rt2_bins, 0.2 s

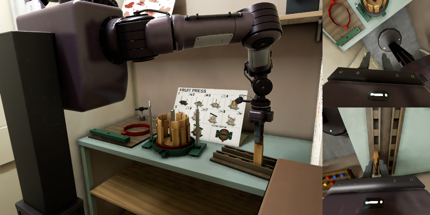R 507 -438 147, -1 0 -100, 99 -13 -1, 20. L 333 135 479, 0 0 -100, -63 -78 0, 34. Base. Camera -394 -600 495, 80 55 -23, 55 -83 -5

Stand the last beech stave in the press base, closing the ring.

0 128 128 122 128 128 128 209 128 128 128 128 128 128 176 128 128 128
